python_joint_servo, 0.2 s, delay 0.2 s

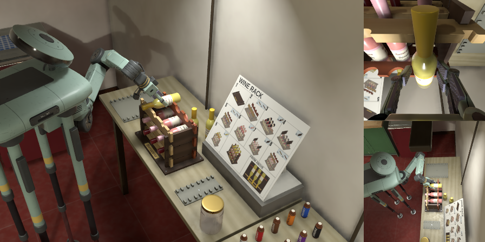R joints -32 110 51 130 84 101 97, 554 -233 233, 54 -20 -82, 35 94 0, 59. Torso joints 607. Base. Camera -532 -1263 1238, 61 51 -60, 65 -76 1
arm.servo_j([-0.551, 1.928, 0.889, 2.273, 1.470, 1.757, 1.693])
arm.gripper.move(0.059)
torso.move(0.607)
base.move(0.000, 0.000, 0.000)

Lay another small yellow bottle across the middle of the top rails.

arm.servo_j([-0.534, 1.989, 0.803, 2.131, 1.367, 1.820, 1.761])
arm.gripper.move(0.073)
